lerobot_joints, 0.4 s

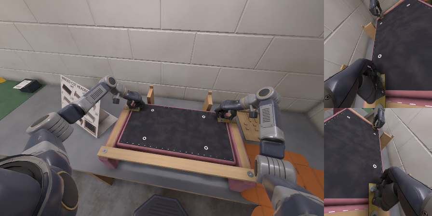R joints 30 52 -23 53 55 -92 -72, 592 -268 176, -1 0 -100, 41 91 0, 8, tips 17 30 107, 18 63 108, 6 43 74, -10 40 66, -22 39 59. L joints 44 68 -79 52 100 -68 -68, 598 251 158, 0 0 -100, -40 91 0, 9, tips 19 -30 106, 21 -63 108, 6 -44 74, -10 -40 66, -21 -39 60. Torso joints 699. Base. Camera 112 12 739, 66 10 -75, 16 -99 0
{"right_j1.pos": 30.0, "right_j2.pos": 52.4, "right_j3.pos": -23.5, "right_j4.pos": 53.1, "right_j5.pos": 54.8, "right_j6.pos": -92.4, "right_j7.pos": -72.0, "right_grip.pos": 9, "right_thumb_x.pos": 17.0, "right_thumb_y.pos": 30.2, "right_thumb_z.pos": 106.6, "right_index_x.pos": 17.6, "right_index_y.pos": 63.4, "right_index_z.pos": 108.0, "right_middle_x.pos": 6.4, "right_middle_y.pos": 43.4, "right_middle_z.pos": 74.1, "right_ring_x.pos": -10.0, "right_ring_y.pos": 40.1, "right_ring_z.pos": 66.0, "right_little_x.pos": -21.7, "right_little_y.pos": 39.3, "right_little_z.pos": 59.4, "left_j1.pos": 43.7, "left_j2.pos": 68.1, "left_j3.pos": -78.7, "left_j4.pos": 51.8, "left_j5.pos": 100.0, "left_j6.pos": -67.6, "left_j7.pos": -67.7, "left_grip.pos": 9, "left_thumb_x.pos": 19.2, "left_thumb_y.pos": -29.7, "left_thumb_z.pos": 106.4, "left_index_x.pos": 21.2, "left_index_y.pos": -62.8, "left_index_z.pos": 108.3, "left_middle_x.pos": 6.4, "left_middle_y.pos": -43.8, "left_middle_z.pos": 74.4, "left_ring_x.pos": -9.8, "left_ring_y.pos": -40.1, "left_ring_z.pos": 65.9, "left_little_x.pos": -20.7, "left_little_y.pos": -39.2, "left_little_z.pos": 59.6, "t1.pos": 699.3, "forward.pos": 0.0, "left.pos": 0.0, "turn_left.pos": 0.0}

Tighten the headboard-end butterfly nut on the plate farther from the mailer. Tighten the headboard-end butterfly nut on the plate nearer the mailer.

{"right_j1.pos": 24.8, "right_j2.pos": 63.4, "right_j3.pos": -26.1, "right_j4.pos": 31.6, "right_j5.pos": 59.7, "right_j6.pos": -100.2, "right_j7.pos": -99.9, "right_grip.pos": 4, "right_thumb_x.pos": 17.8, "right_thumb_y.pos": 32.2, "right_thumb_z.pos": 105.3, "right_index_x.pos": 18.1, "right_index_y.pos": 60.6, "right_index_z.pos": 106.4, "right_middle_x.pos": 6.3, "right_middle_y.pos": 43.5, "right_middle_z.pos": 72.7, "right_ring_x.pos": -9.9, "right_ring_y.pos": 40.9, "right_ring_z.pos": 65.8, "right_little_x.pos": -21.1, "right_little_y.pos": 38.5, "right_little_z.pos": 59.1, "left_j1.pos": 43.7, "left_j2.pos": 68.2, "left_j3.pos": -78.4, "left_j4.pos": 51.5, "left_j5.pos": 100.7, "left_j6.pos": -68.8, "left_j7.pos": -69.0, "left_grip.pos": 0, "left_thumb_x.pos": 4.2, "left_thumb_y.pos": -35.8, "left_thumb_z.pos": 103.2, "left_index_x.pos": 21.6, "left_index_y.pos": -48.0, "left_index_z.pos": 96.9, "left_middle_x.pos": 5.5, "left_middle_y.pos": -43.9, "left_middle_z.pos": 74.6, "left_ring_x.pos": -9.8, "left_ring_y.pos": -40.1, "left_ring_z.pos": 65.6, "left_little_x.pos": -20.4, "left_little_y.pos": -39.2, "left_little_z.pos": 59.9, "t1.pos": 699.2, "forward.pos": 0.2, "left.pos": 0.0, "turn_left.pos": 0.0}
